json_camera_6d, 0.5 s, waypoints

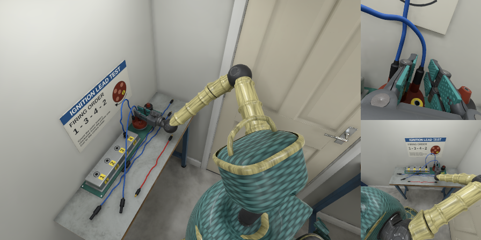R -259 -53 1354, -87 -38 31, 49 -66 57, 26. Base. Camera 1129, 3 -65 -76
{"arm": {"position": [-0.259, -0.053, 1.354], "rotation": [0.017, -0.652, -0.758, 0.490, -0.656, 0.575], "gripper": 0.026}, "base": [0.000, 0.000, 0.000]}

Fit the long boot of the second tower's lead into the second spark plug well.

{"arm": {"position": [-0.209, 0.002, 1.310], "rotation": [-0.061, -0.777, -0.627, 0.545, -0.552, 0.631], "gripper": 0.026}, "base": [0.000, 0.000, 0.000]}
